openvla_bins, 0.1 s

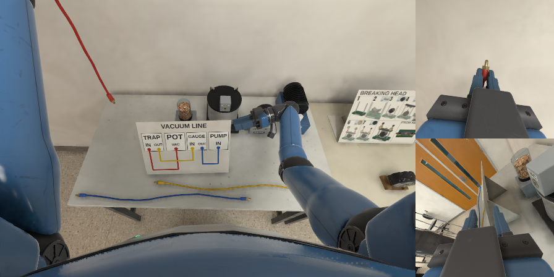R 124 -59 811, -96 26 10, -4 -48 87, 38. L -343 -562 56, -23 -90 37, 97 -20 12, 14. Base. Camera 897, 0 -51 -86

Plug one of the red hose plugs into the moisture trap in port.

128 128 128 128 128 128 103 128 128 128 128 128 128 0 128 128 128
